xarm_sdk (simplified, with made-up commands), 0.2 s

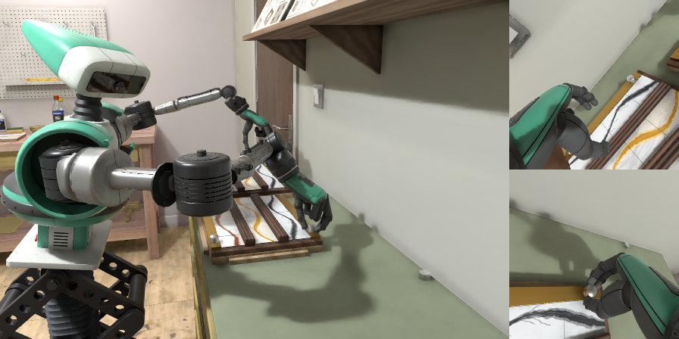R 581 -148 73, -1 4 -100, 86 -50 -3, 19, tips 15 31 125, 24 65 125, 6 64 125, -10 43 56, -22 41 51. L 571 396 170, 0 0 -100, -95 32 0, 65, tips 15 -7 124, 24 -87 125, 6 -87 125, -10 -40 66, -21 -40 59. Base. Camera 247 -1042 463, 20 95 -25, 98 -21 -2
right.set_servo_cartesian([580.6, -147.9, 73.0, -178.5, -1.9, 59.7])
right.set_gripper_position(168)
right.move_thumb(15.4, 30.5, 124.6)
right.move_index(23.6, 65.3, 125.5)
right.move_middle(6.3, 63.6, 125.5)
right.move_ring(-10.1, 42.7, 56.4)
right.move_little(-21.7, 41.2, 51.0)
left.set_servo_cartesian([570.6, 396.0, 170.5, 179.9, 0.3, -108.5])
left.set_gripper_position(576)
left.move_thumb(14.5, -6.6, 124.1)
left.move_index(23.7, -86.7, 125.3)
left.move_middle(6.4, -86.8, 125.1)
left.move_ring(-9.7, -40.0, 65.8)
left.move_little(-21.5, -39.6, 59.2)
base.move(0.0, 0.0, 0.0)

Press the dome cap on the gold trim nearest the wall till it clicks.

right.set_servo_cartesian([580.8, -147.8, 74.7, -178.5, -1.9, 59.7])
right.set_gripper_position(214)
right.move_thumb(15.4, 28.2, 124.6)
right.move_index(23.7, 66.6, 125.5)
right.move_middle(6.3, 65.9, 125.4)
right.move_ring(-10.0, 43.0, 56.4)
right.move_little(-21.4, 41.3, 50.9)
left.set_servo_cartesian([570.6, 395.9, 170.5, 179.9, 0.3, -108.5])
left.set_gripper_position(581)
left.move_thumb(14.7, -7.2, 124.0)
left.move_index(23.7, -86.2, 125.3)
left.move_middle(6.3, -86.4, 125.1)
left.move_ring(-9.8, -40.2, 65.8)
left.move_little(-21.3, -39.6, 58.5)
